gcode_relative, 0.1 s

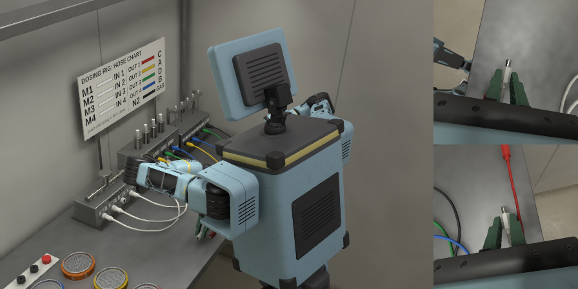R 389 -384 46, 15 -48 -86, -96 -30 0, 15. L 232 133 42, -15 49 -86, 96 29 0, 15. Base. Camera -717 1053 1218, 60 -62 -51, -70 -71 4

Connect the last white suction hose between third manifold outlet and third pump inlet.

T1 G91 G1 X6.2 Y4.4 Z4.9 A-0.1 B0.0 C2.0 S0.2
T2 G91 G1 X6.4 Y1.1 Z5.1 A-0.3 B-0.2 C-2.0 S0.0
